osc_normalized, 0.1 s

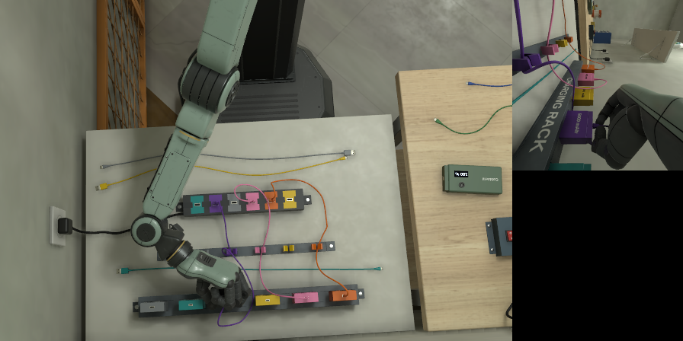R 739 -113 955, 85 16 -51, 0 95 31, 0, tips 19 49 126, 25 67 131, 8 53 78, -13 51 70. Base. Camera 686 -52 2269, -20 1 -98, 5 100 0

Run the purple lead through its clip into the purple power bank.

[-0.001, -0.002, 0.011, -0.031, 0.003, 0.001, 0.82, 0.009, -0.012, 0.007, 0.003, 0.013, 0.004, 0.000, 0.000, 0.000, 0.000, 0.000, 0.000, 0.000, 0.000, 0.000]
